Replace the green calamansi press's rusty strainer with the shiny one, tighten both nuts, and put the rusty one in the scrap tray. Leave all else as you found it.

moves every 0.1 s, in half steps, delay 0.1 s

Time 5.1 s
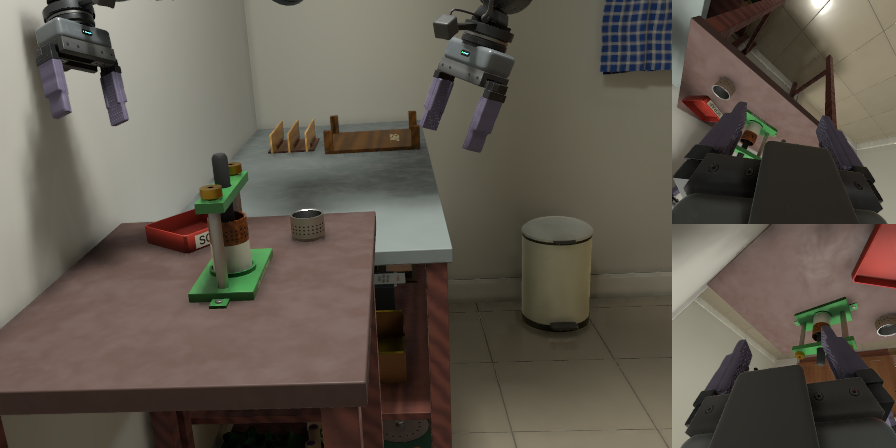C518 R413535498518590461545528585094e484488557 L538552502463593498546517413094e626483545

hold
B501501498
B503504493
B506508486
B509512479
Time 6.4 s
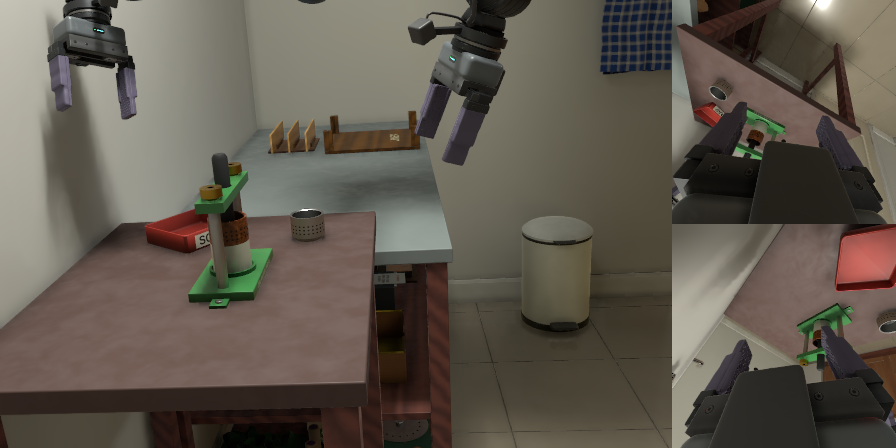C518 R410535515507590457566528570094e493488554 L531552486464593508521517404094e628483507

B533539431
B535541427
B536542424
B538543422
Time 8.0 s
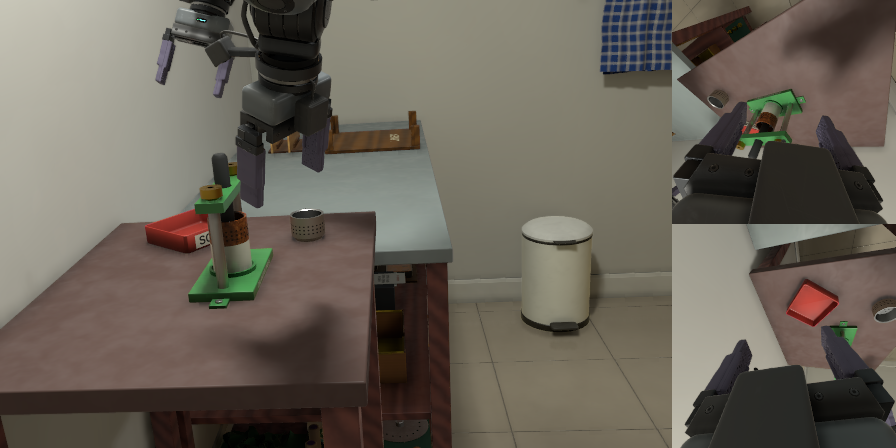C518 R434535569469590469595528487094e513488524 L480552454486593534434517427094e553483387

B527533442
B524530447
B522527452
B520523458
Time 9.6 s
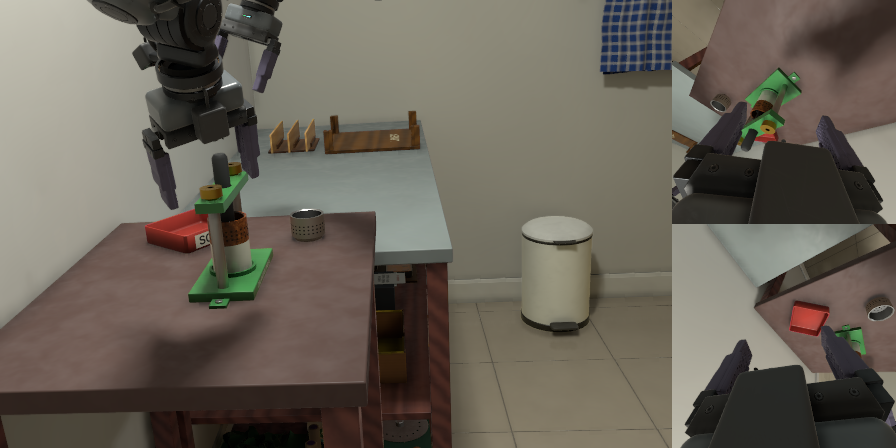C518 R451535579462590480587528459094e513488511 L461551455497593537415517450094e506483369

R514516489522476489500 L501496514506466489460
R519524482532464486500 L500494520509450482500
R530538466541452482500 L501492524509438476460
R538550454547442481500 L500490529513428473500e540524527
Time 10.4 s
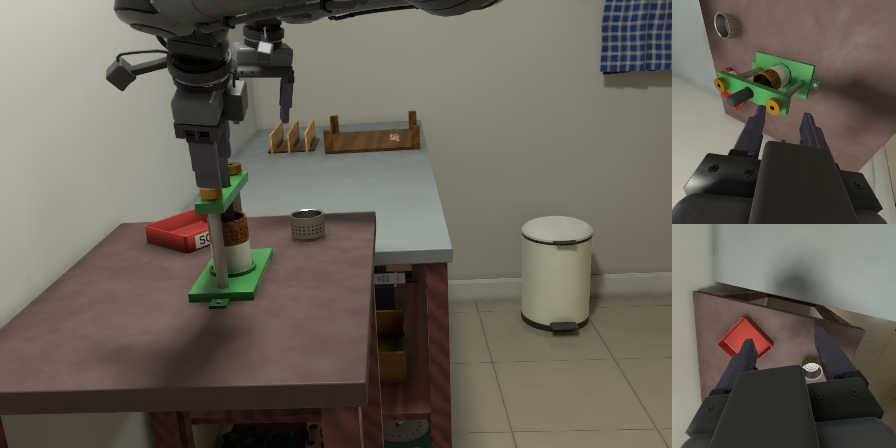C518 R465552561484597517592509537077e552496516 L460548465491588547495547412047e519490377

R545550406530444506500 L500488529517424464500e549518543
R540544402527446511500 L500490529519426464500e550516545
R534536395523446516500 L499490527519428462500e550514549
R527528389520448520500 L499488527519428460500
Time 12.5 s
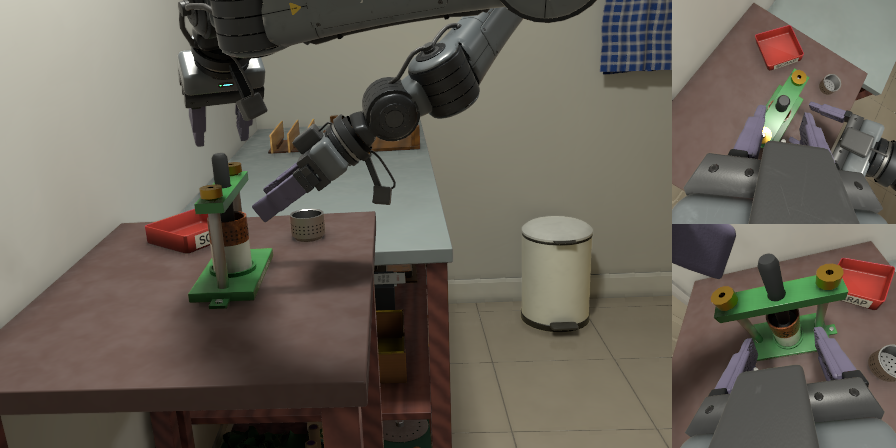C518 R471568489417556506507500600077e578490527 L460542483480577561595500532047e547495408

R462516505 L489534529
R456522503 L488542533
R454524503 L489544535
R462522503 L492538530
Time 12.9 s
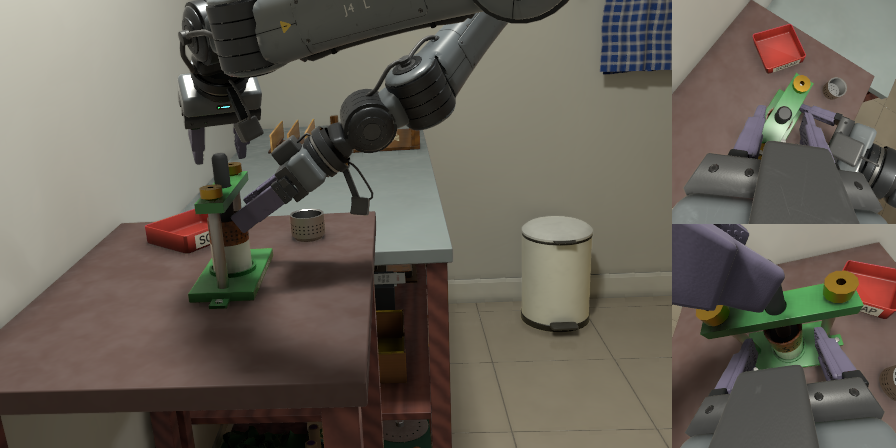C518 R462572490417556505506500600077e571492525 L458550490480577561595500531047e542495408

R472518503 L492528522
R482514502 L495520515500498500500
R487510498 L496512511
R494504499 L499506506
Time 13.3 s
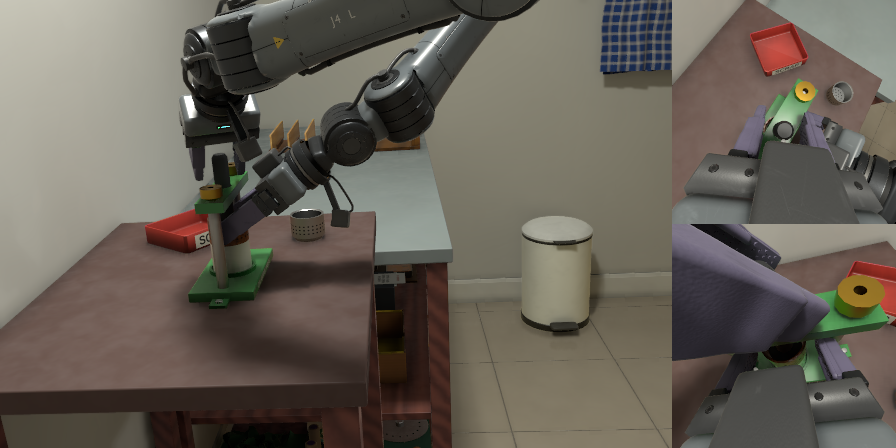C518 R456575490417556505506500600077e565494523 L456556494480577560595500532047e537494410

hold
R500500502
R502502502500500500472 L500500498500500500467
hold
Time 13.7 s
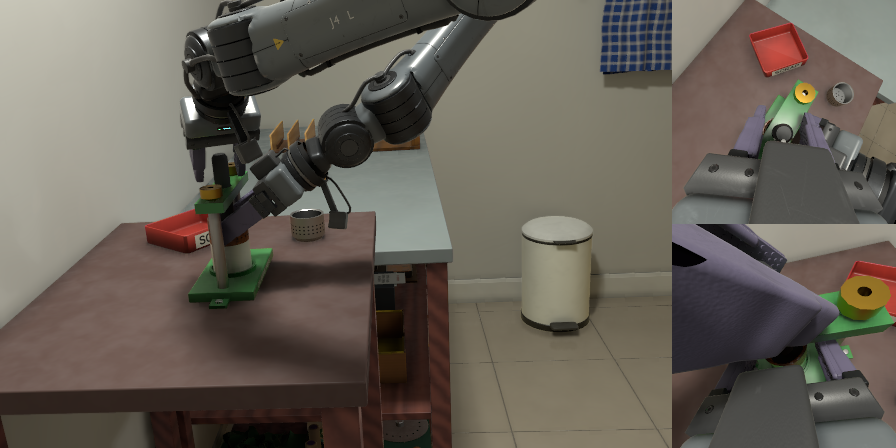C518 R456576490417556505506500600077e564494523 L456556495479577561595500532047e537494410

R500500500
hold
hold
hold
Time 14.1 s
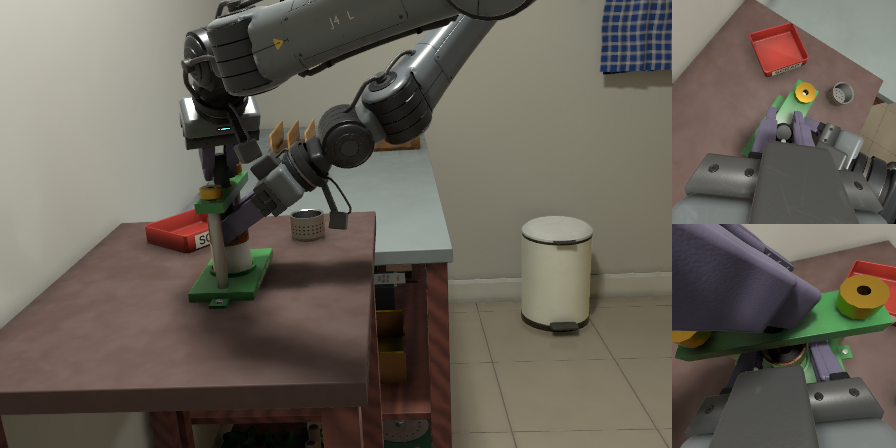C518 R456576490417556505506500600055e564494523 L456556495479577561595500532021e537494410

hold
hold
R500500500500500500494
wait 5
L500490500
L500478500
R500494500 L500462500e503500495
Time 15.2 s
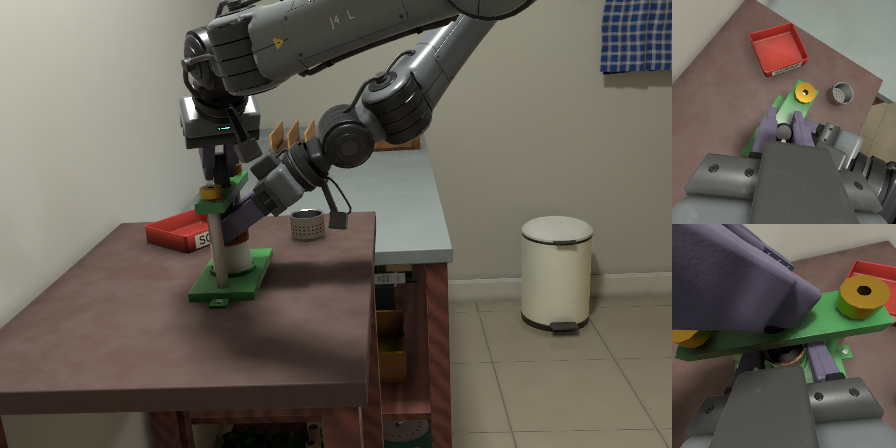C518 R456576490417556505506500600054e564494523 L456555494479577560595500532021e537494410

R500490500 L500454500e498502488
R500488500 L500460500e498502492
R500488500 L500470502
R500492500 L500484502
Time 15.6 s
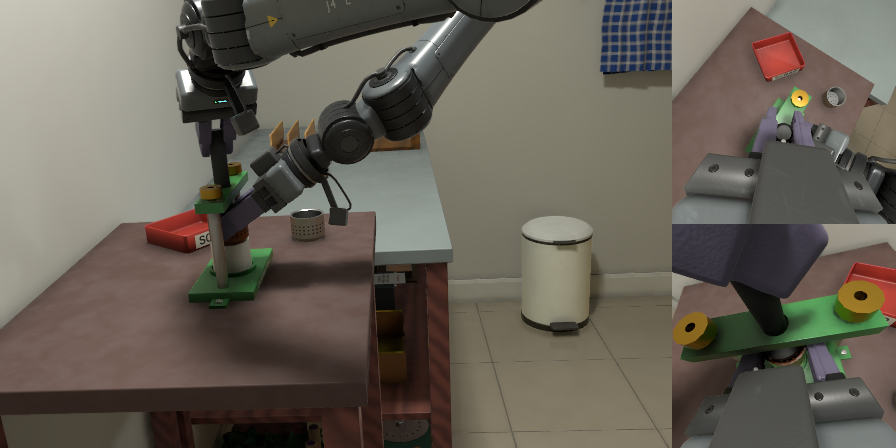C518 R456574490417556505506500600054e565494523 L456547494479577560595500532021e537494409

hold
hold
hold
R510500500
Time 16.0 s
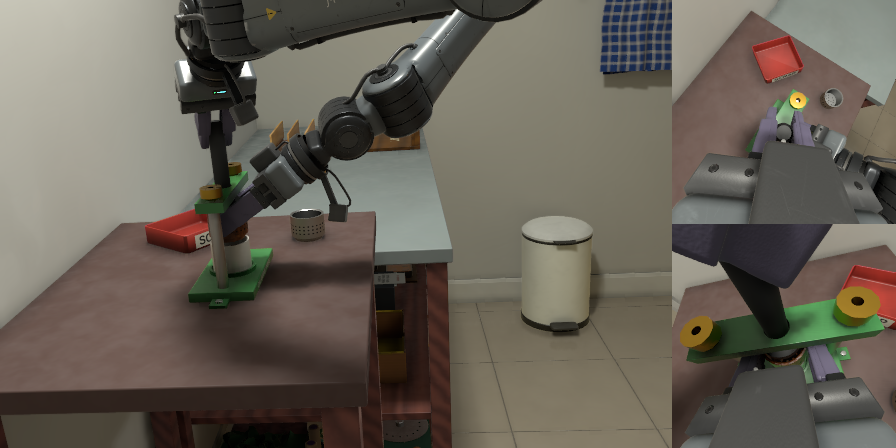C518 R456573490417556505506500600054e565494524 L456545495480577561595500532021e537494409

R524500497
R546500497
R558500497
R556500497
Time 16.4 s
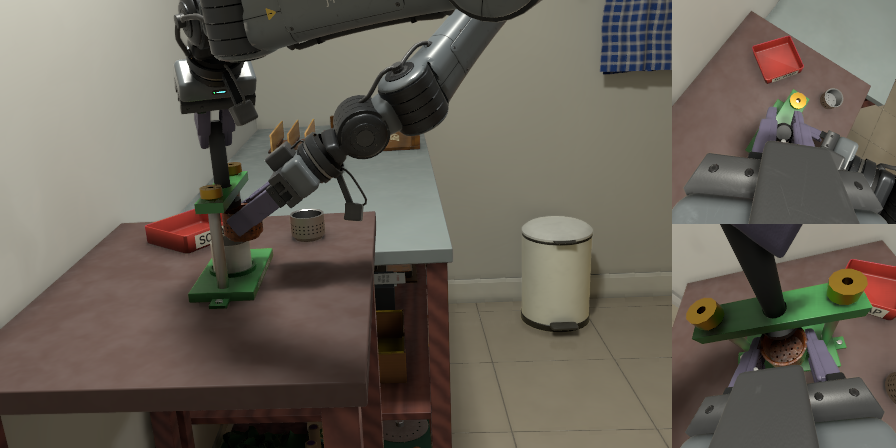C518 R463573490417556505506500600054e569493524 L456545495480577561595500532021e537494409

R545502499
R530508508500496500500e512494520
R521518524500494500500
R523530542500492500500
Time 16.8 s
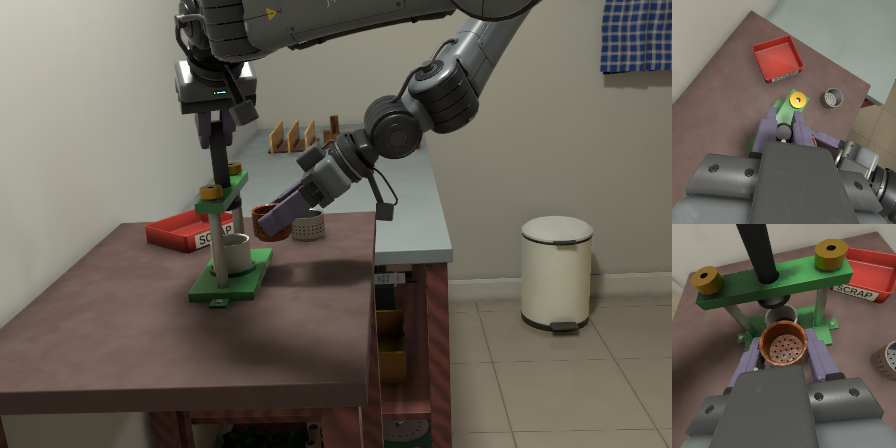C518 R472575491417556504505500600054e575491527 L456545494480577560595500532021e537494409

R532540551500492500500
R534538550500494500500
R526530538500494500500
R514528522
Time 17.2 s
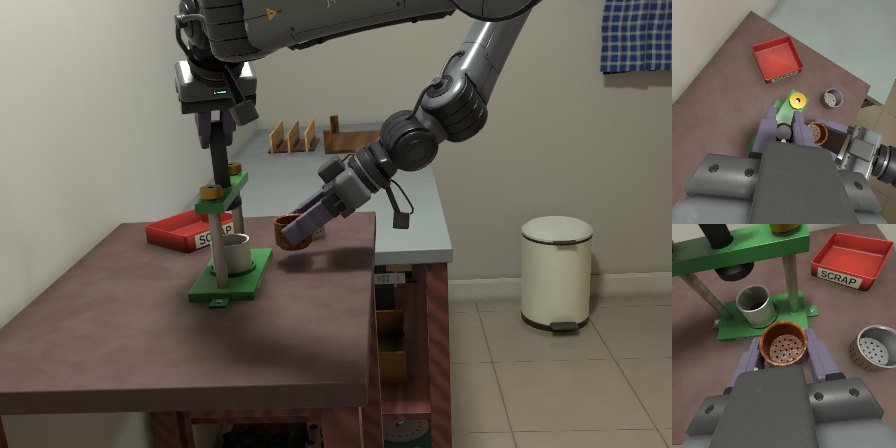C518 R478582501417556499499500600054e577489534 L456545495480577561595500532021e537494409

R506528509
R500524500
R500518500500500500527
hold
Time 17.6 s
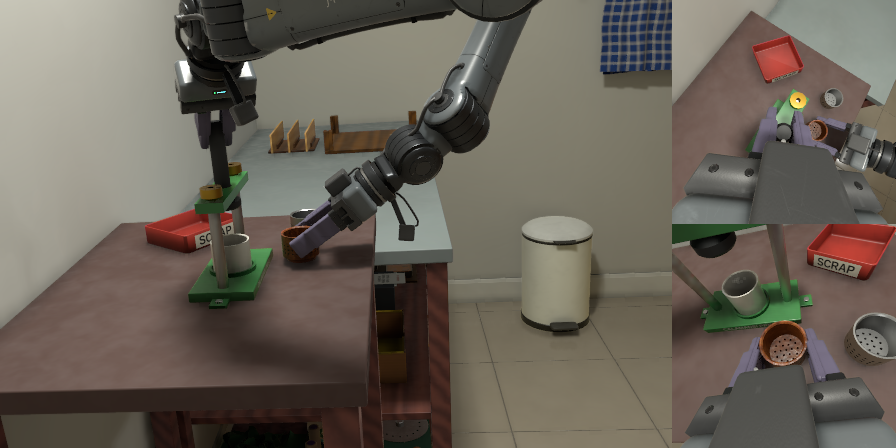C518 R480588503417556498498500600054e575490534 L456545494479577560595500532021e537494409

R500502500
hold
hold
hold
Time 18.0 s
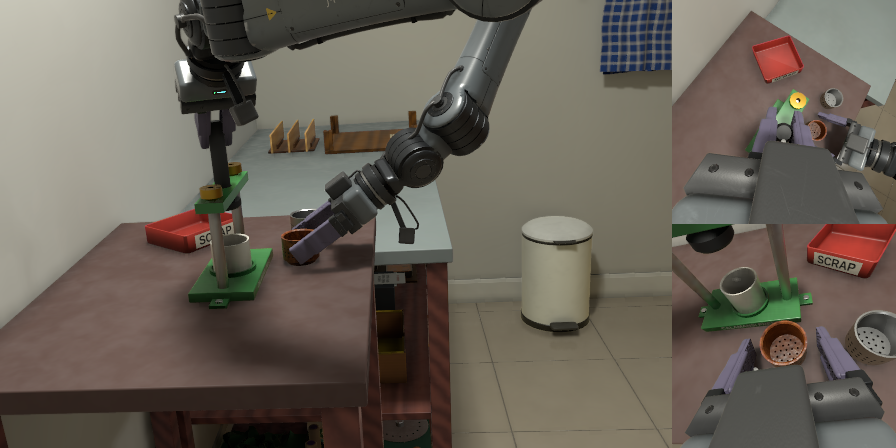C518 R480589503417556498498500600081e574490533 L456545495479577561595500532021e537494409

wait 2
R506490501
R515478501
R525464501
R527456503
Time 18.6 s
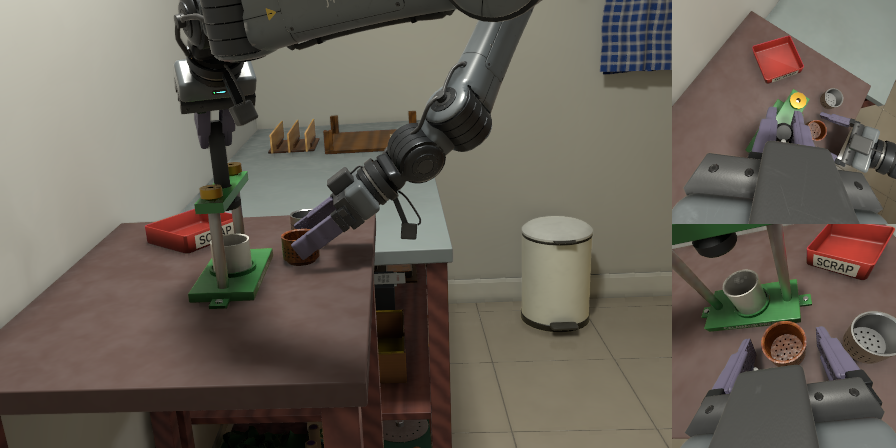C518 R481586503417556498498500600081e576489535 L456545495480577561595500532021e537494409

R521464514500504500500
R512474530500508500500
R505484554500512500500
R501492577500514500500e506486529
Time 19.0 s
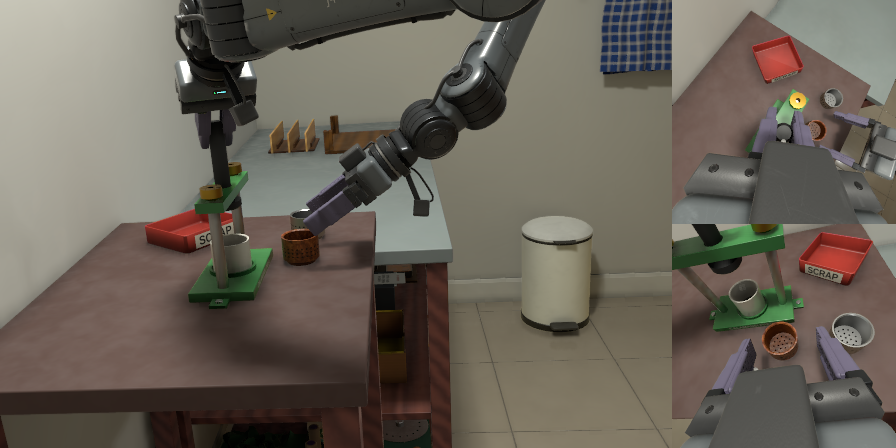C518 R486578507417556501501500600081e583485540 L456545495480577561595500532021e537494409

R499500588500514500500
R498506584500514500500
R497508560500512500500
R497506535
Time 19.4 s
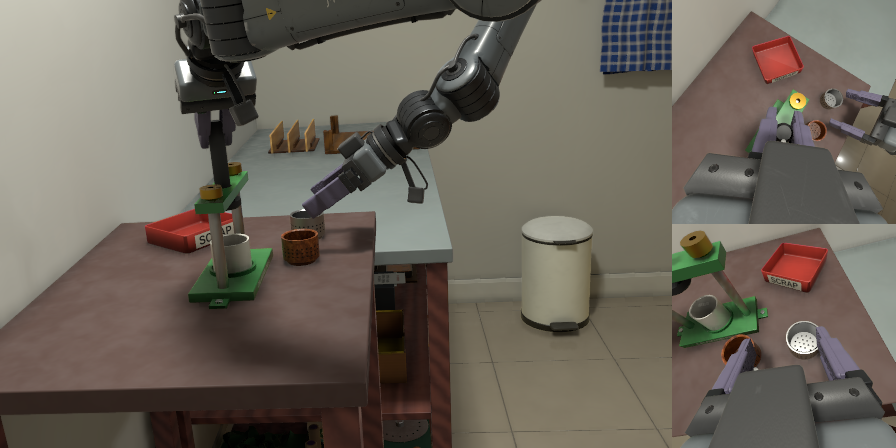C518 R486578525418556510512501599081e584482545 L456545495479577561595500532021e537494409

R497504517500504502500
R499502506
R500500500500500500500
R500500500
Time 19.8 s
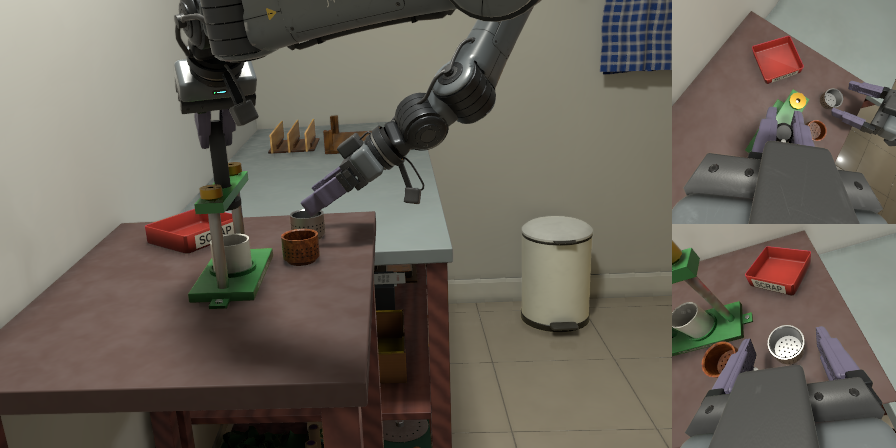C518 R485579530418556513516501599081e584482545 L456545495479577561595500532021e537494409

R500502500
R498510498
R492518500
R486530503
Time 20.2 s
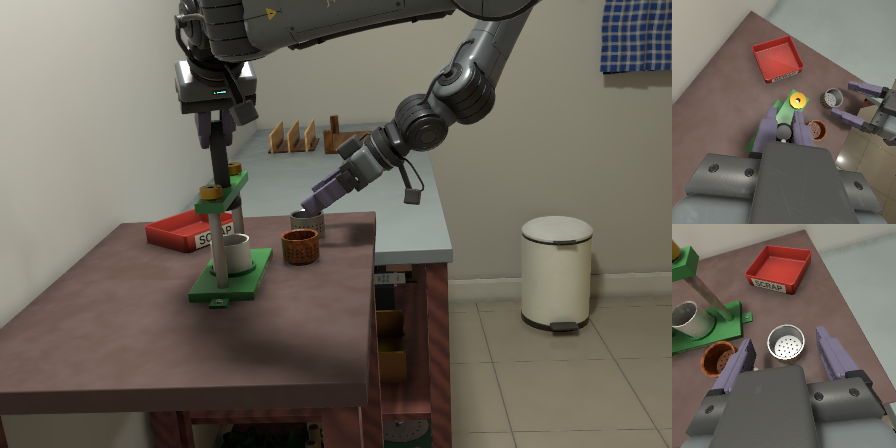C518 R485580530418556512515501599081e583483545 L456545495479577561595500532021e537494409

R482540503
R486534501
R490522500
R496512501
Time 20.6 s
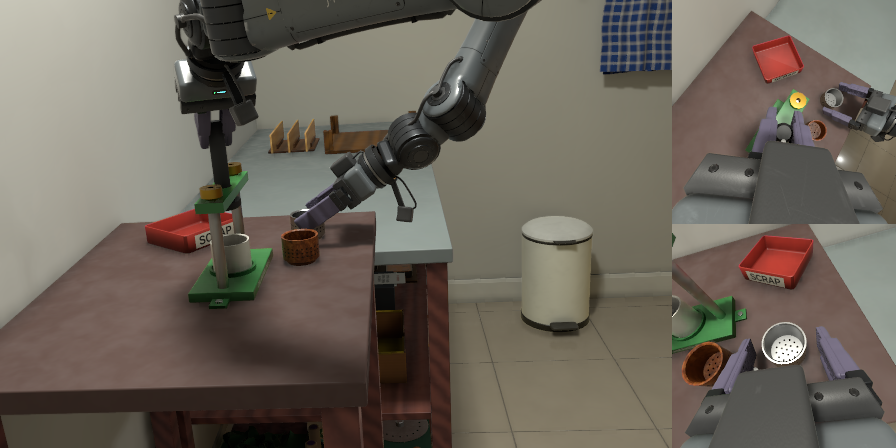C518 R482587530418556512515501599081e578487541 L456545495479577560595500532021e537494409

hold
hold
R500500500500500500467
hold
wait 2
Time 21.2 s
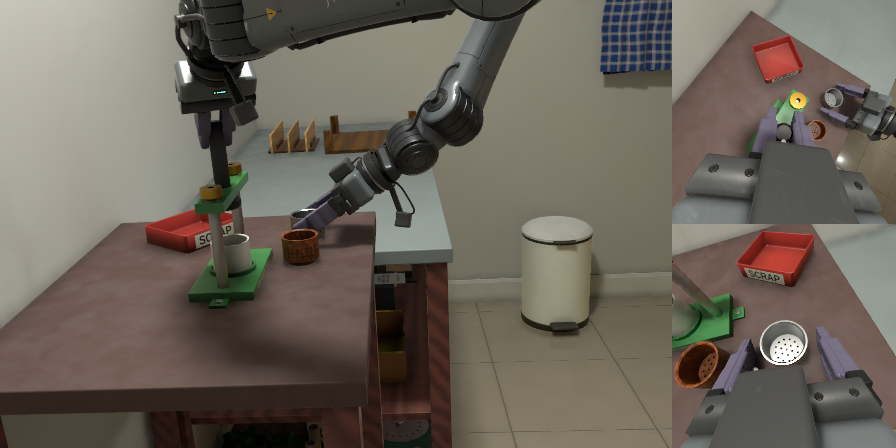C518 R481589530418556512515501599081e577487540 L456545495479577561595500532021e537494409

hold
hold
hold
hold
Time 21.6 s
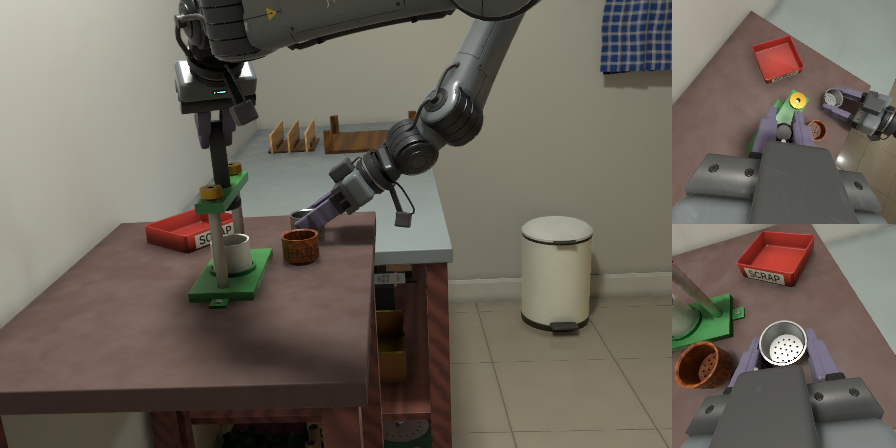C518 R481589530418556512515501599054e577487540 L456545495479577561595500532021e537494409

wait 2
R500490500
R500478500
R500468502
R500462498
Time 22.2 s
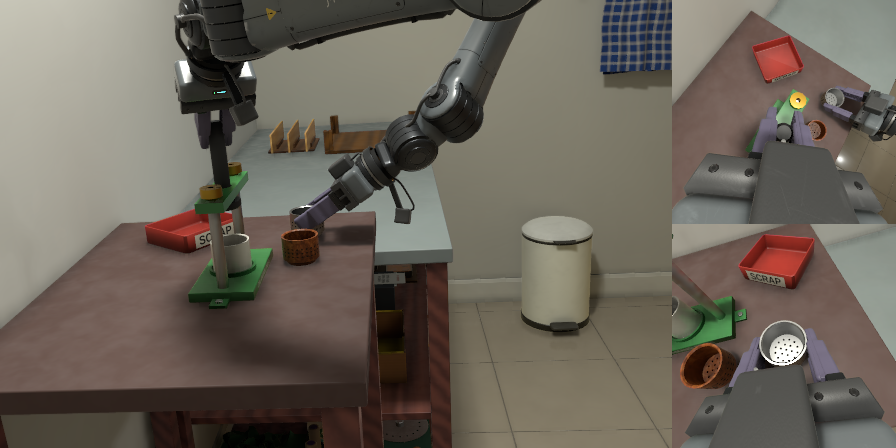C518 R481586530418556512515501599054e578486541 L456545495479577561595500532021e537494409

R495468487500496500500
R492474471500494500500
R488472449500494500500
R487470431500496500500e499506486
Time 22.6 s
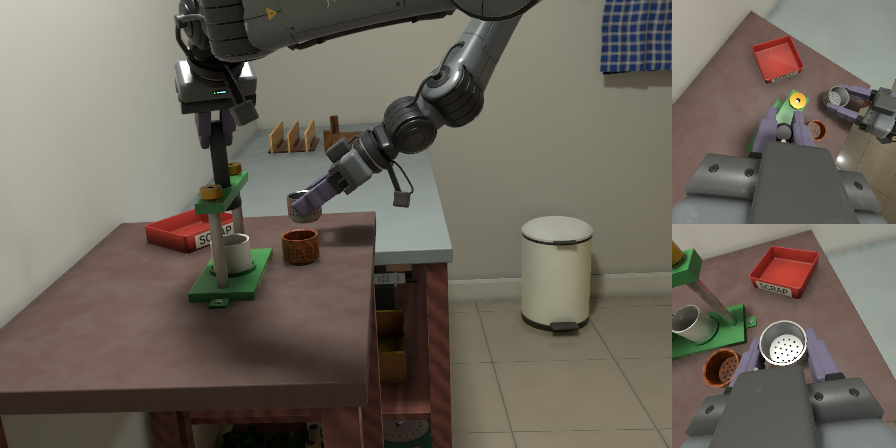C518 R480579527418556510513500599054e581484545 L456545495479577561595500532021e537494409

R484470420
R481470416500496502500
R481480412
R481490414500496500500
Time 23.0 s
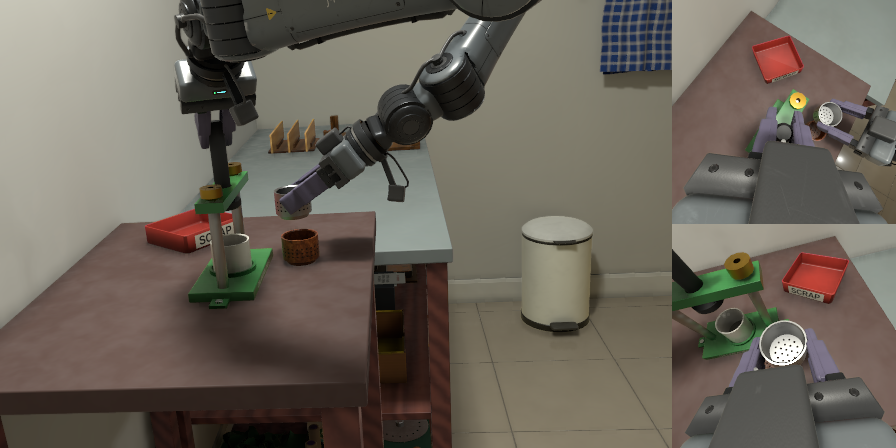C518 R477573510417556508510500600054e581486539 L456545495479577561595500532021e537494409

R484500420
R487506433500496500500
R491508453
R495506474
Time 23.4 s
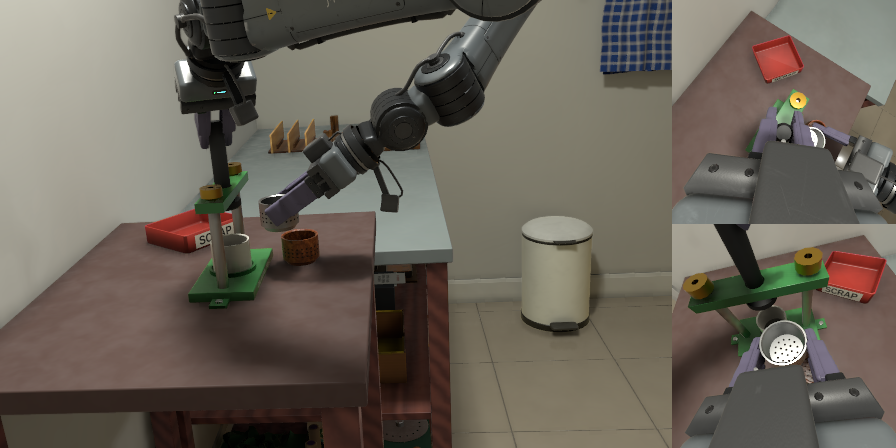C518 R474572493417556506507500600054e578490528 L456545494479577560595500532021e537494409

R498502488
hold
hold
hold
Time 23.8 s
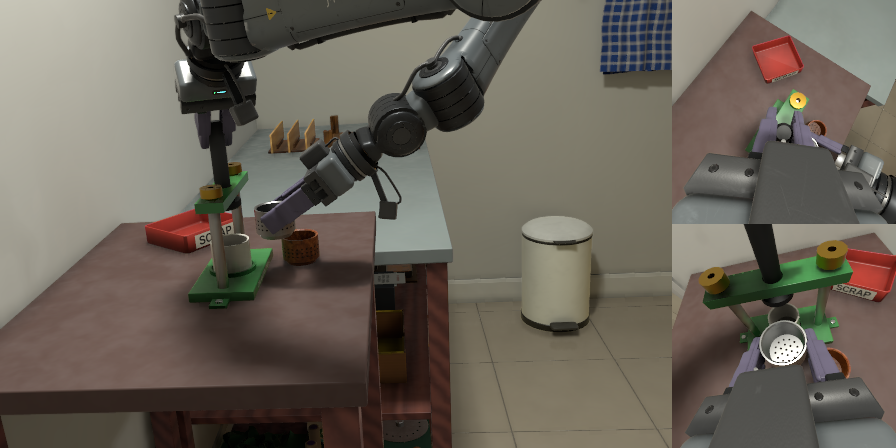C518 R473573489417556505507500600054e577491525 L456545495479577561595500532021e537494409

hold
R490500502
R478500502
R460500502
R445500503
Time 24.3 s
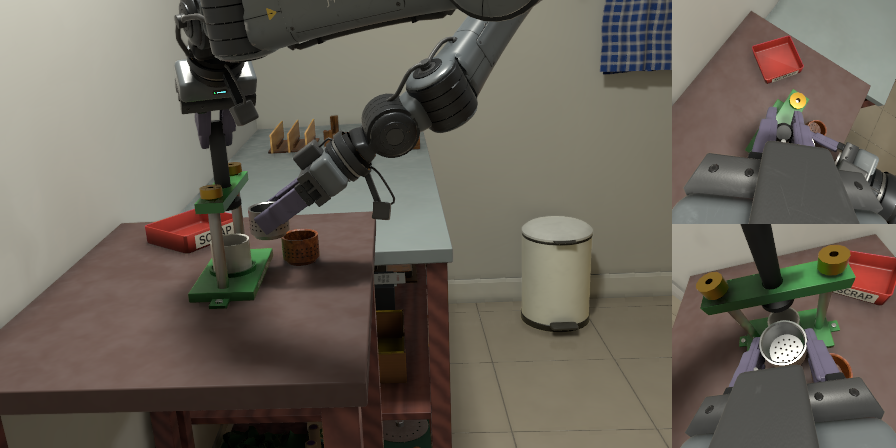C518 R470573489417556505507500600054e575491525 L456545495479577561595500532021e537494409

R444500505
R450500504e462510501
R464500503
R476500503
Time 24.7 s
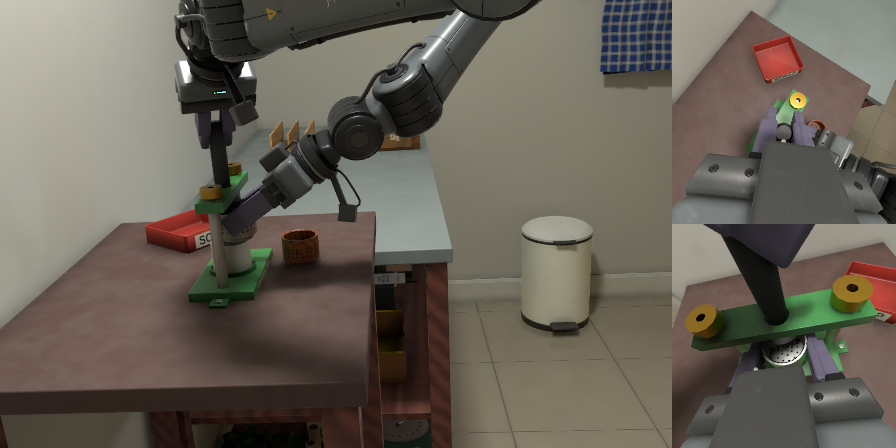C518 R458573490417556505507500600054e567494524 L456545495479577561595500532021e537494409

R490502500
R498504498
R500508500
R500510500
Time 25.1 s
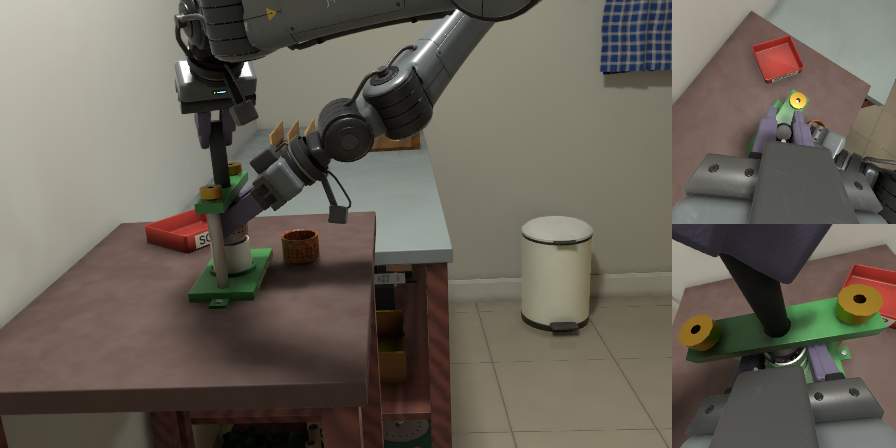C518 R456574490417556505507500600054e565494524 L456545495479577561595500532021e537494409

R500508500
R500508500500500500523
hold
hold
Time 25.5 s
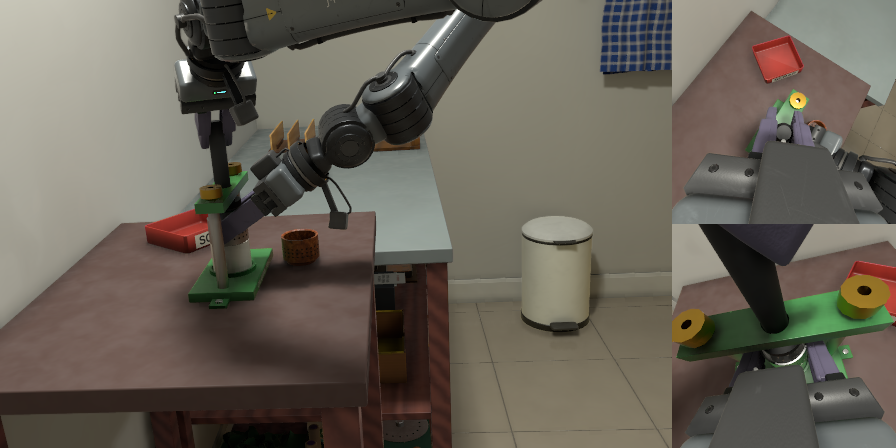C518 R456576490417556505507500600054e564494523 L456545495479577561595500532021e537494409

hold
hold
hold
hold
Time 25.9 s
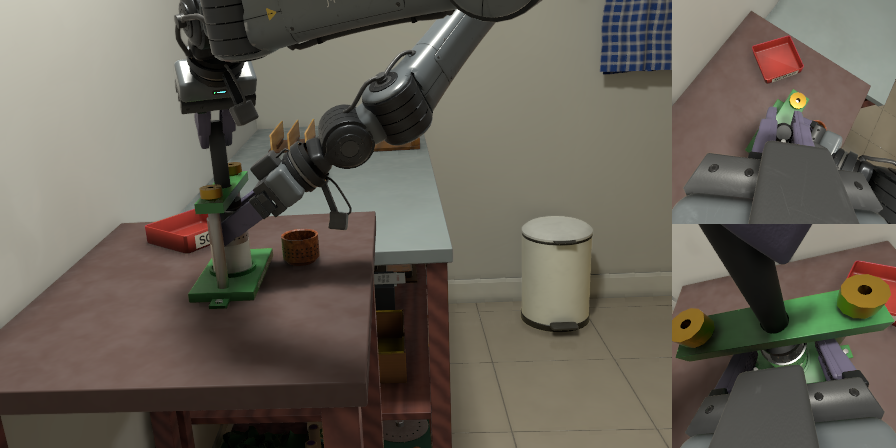C518 R456576490417556505507500600077e564494523 L456545495479577561595500532021e537494409

hold
R510494500 L500508500
R522488498 L500518500
R536484497 L502532500
R545478499500500498504 L500540500
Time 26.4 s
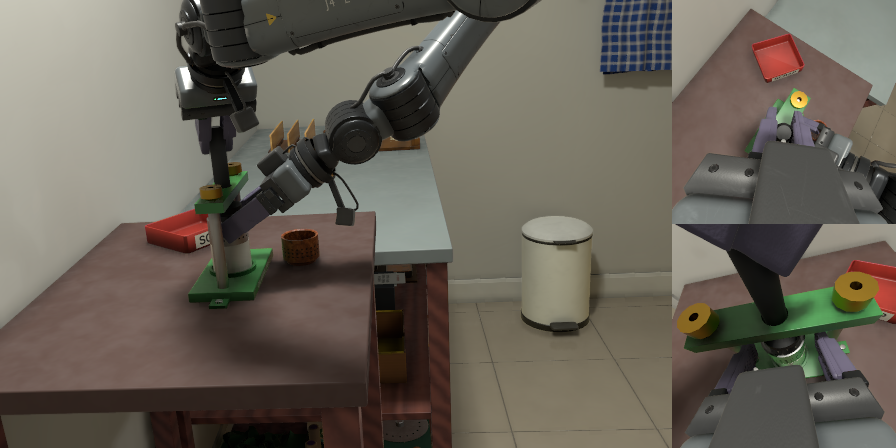C518 R459574490417556505507500600077e566494524 L456547495480577561595500532021e537494409

R546486507499500496500 L500536500
R542500518500500492500 L500526500
R545516530499500484500 L500518500
R551524541497500476500 L500514498500500500532
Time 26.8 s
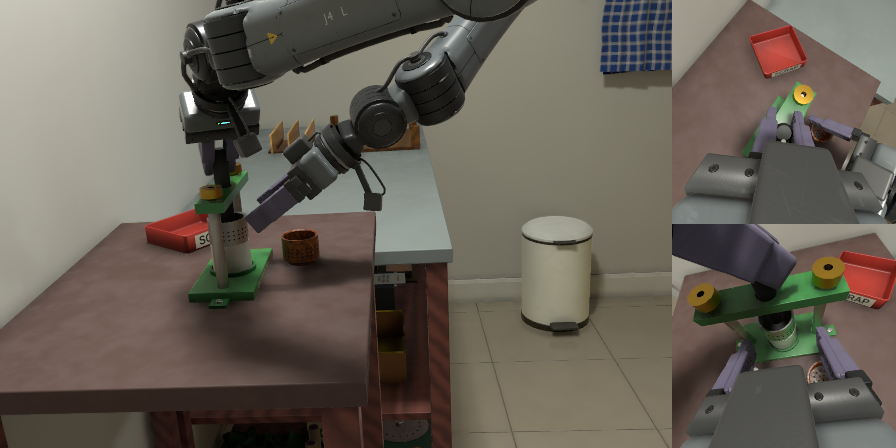C518 R469572492420560505507500600081e574491528 L456555495480577561595500532021e535494408

R556526546499500474500 L500508500
R555524542499500476500
R541516531498500482500
R524510520500500488500
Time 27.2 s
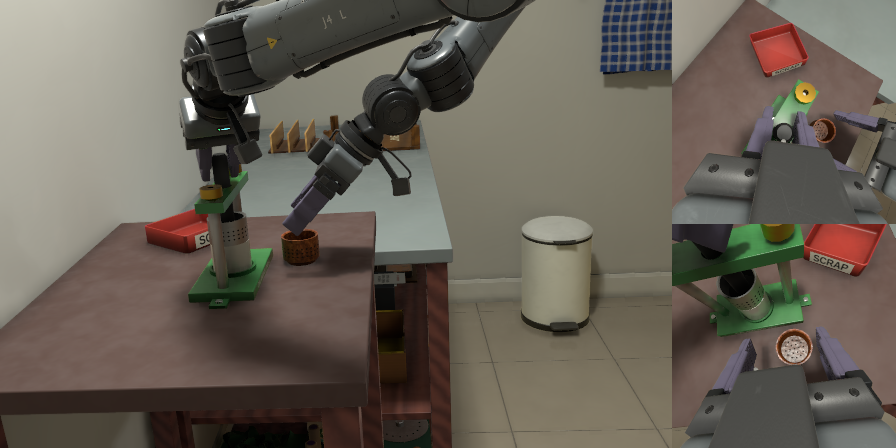C518 R481578502433574504507500600081e580487536 L456556495480577561595500532036e535494408

R510506508
R502502502
hold
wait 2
Le486500482
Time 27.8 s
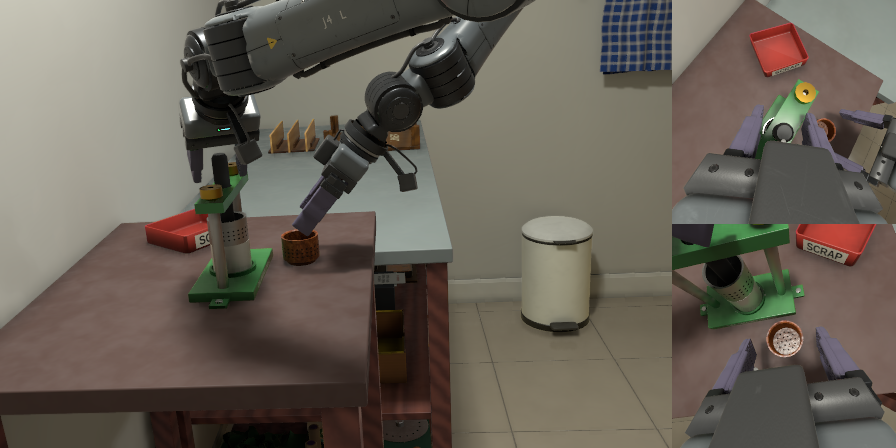C518 R483579503436576504507500600081e581486538 L456556495479577561595500532053e535494408

Le476500472
R498504500 L498496500e482500479
R494514501 L500488502e494500491
R490526500 L501484506496500499500
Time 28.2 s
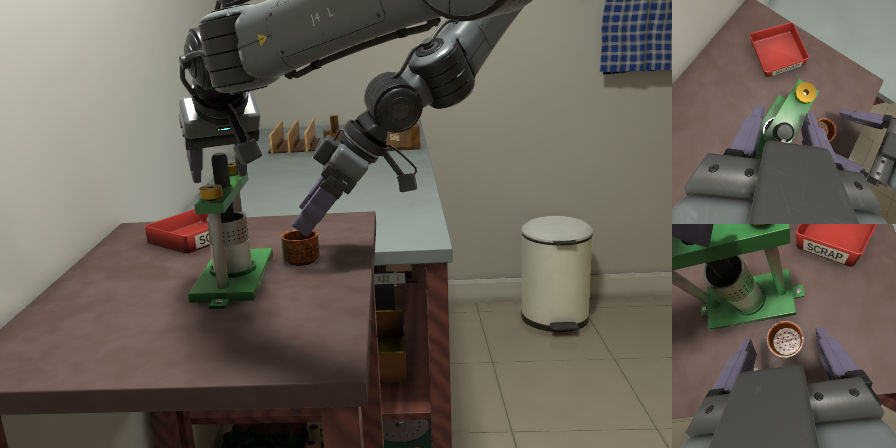C518 R483579503436576504507500600081e581486538 L456556495479577561595500532053e531494404

R484536499 L502490508489500496500
R484538501 L502494518483500495500
R488528500 L505498524476500492500
R494516501 L504498520480500492500e463488521
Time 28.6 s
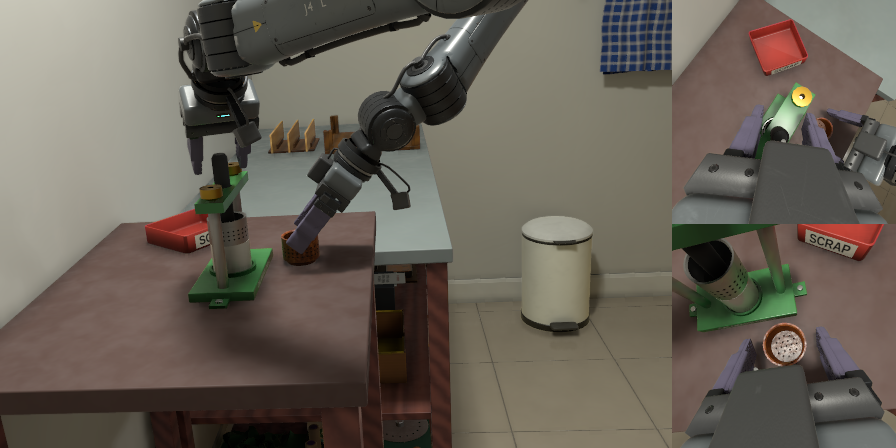C518 R480586503436576504507500600081e576489535 L456554497481582554595500532053e529493406

L502500510489500496500e456490492
R500502498 Le450492473
Le449490467
Le447484470
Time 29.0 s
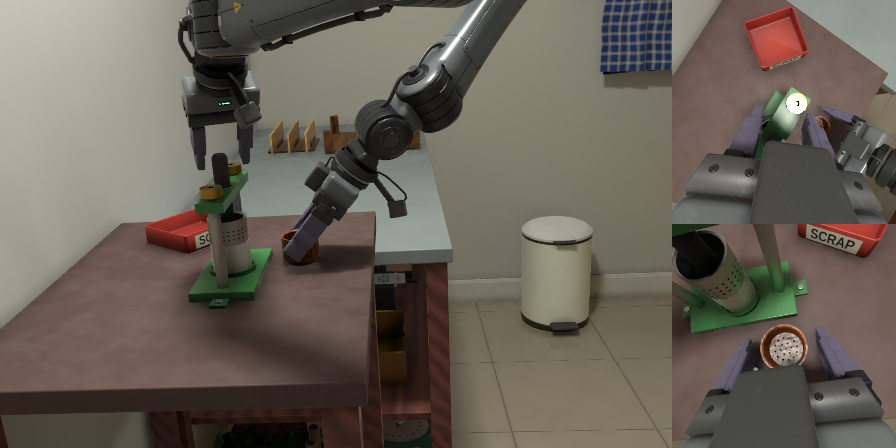C518 R479588504436576504507500600081e575490534 L457553499484587546595500532053e520491406

Le446480472
Le444478474
Le445474478
Le446470482
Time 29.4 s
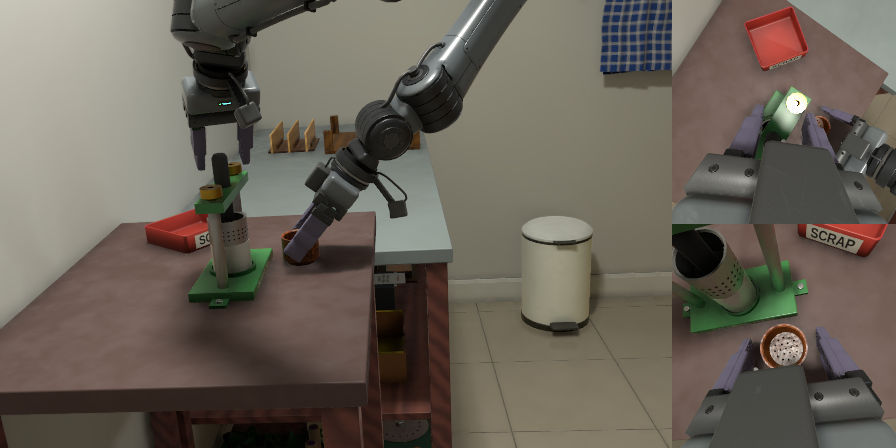C518 R479589504436576504507500600081e575490534 L457553499484587546595501532053e508487400

Le444468485
Le445466488
Le447462492
R500500500500500500468 L501500506493500497500e456464517
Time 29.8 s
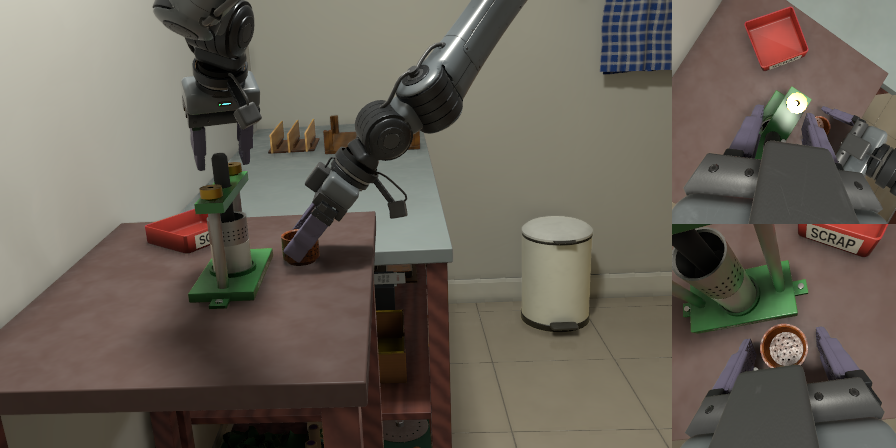C518 R479589504436576504507500600081e575490534 L457553499484587546595500532053e496480396

L503500514480500492500e473470558
L505498524471500489500e485472589
L505498526469500490500
L506498521472500491500
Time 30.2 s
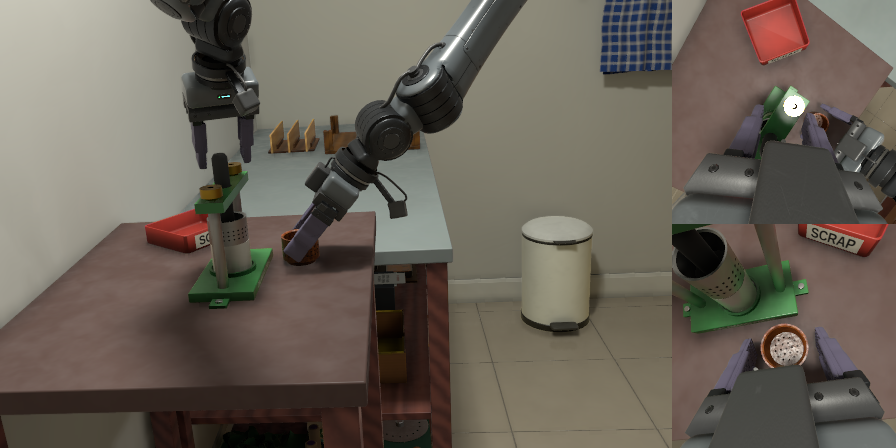C518 R479589504436576504507500600071e575490534 L457554502488593535595500533053e489473407

L508498519476500492500
L505504513485500495500
L501516506491502498500
R502500498500500500494 L500524500496500499500
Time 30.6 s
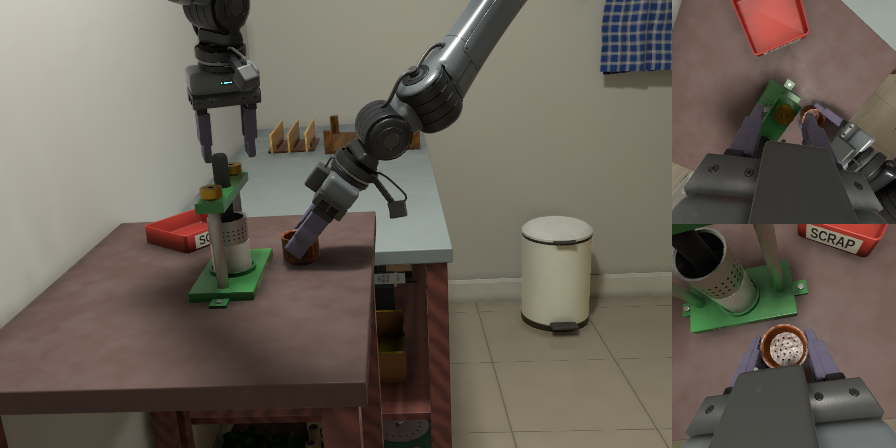C518 R479589504436576504507500600054e575490534 L458554506494598518595500533053e489466425

L500524500
R500500500 L500516500500500500500
L500506500
hold
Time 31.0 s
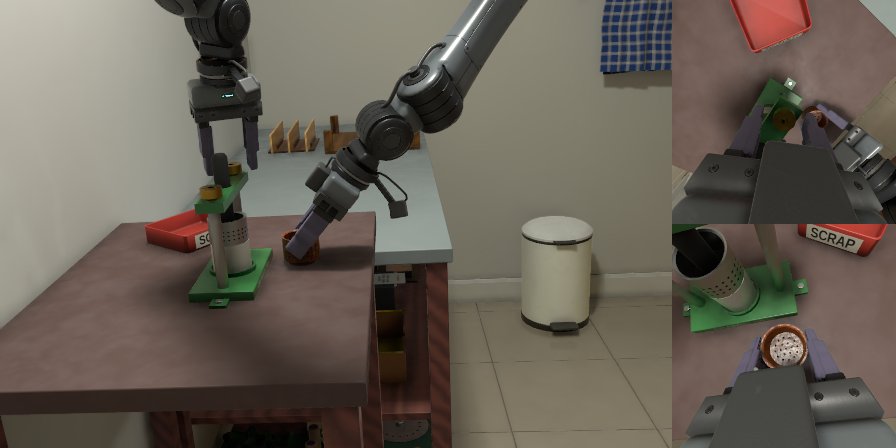C518 R479589503436576504507500600054e575490534 L458558506494599516595500532053e491465429

hold
hold
hold
L500500500500494500500
L500500500500486500500
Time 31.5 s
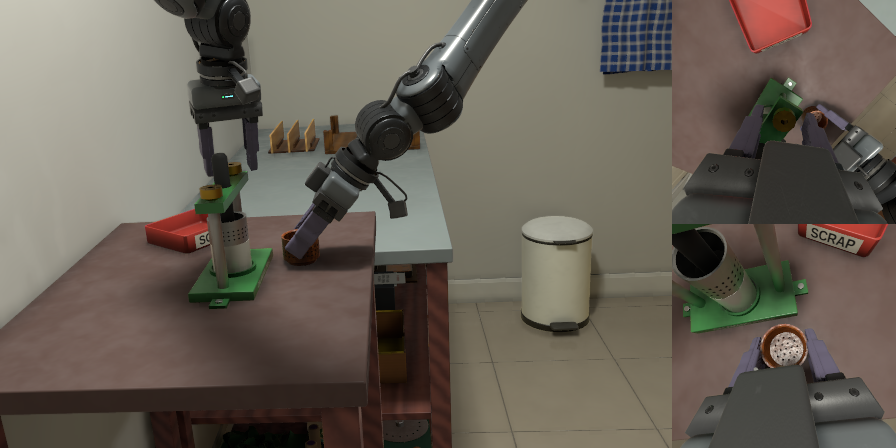C518 R479589503436576504507500600054e575490534 L458558506494598516594500533053e491465429

L500500500500476500500
L500502498500466500500e504506501
L500502500500460500500
L498498500500460500500e501498504
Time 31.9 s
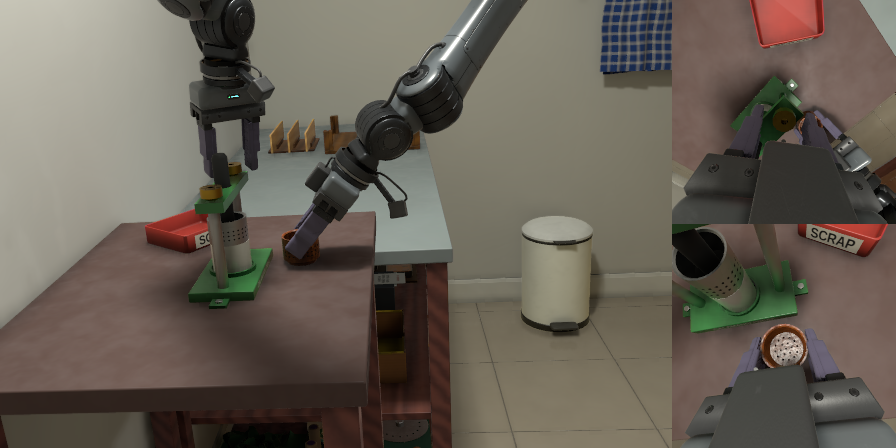C518 R479589504436576504507500600054e575490534 L458559506491599515585500552053e492467428

L500500500500470500500
L498500500500484500500e497494505
L502500500500492500500
hold
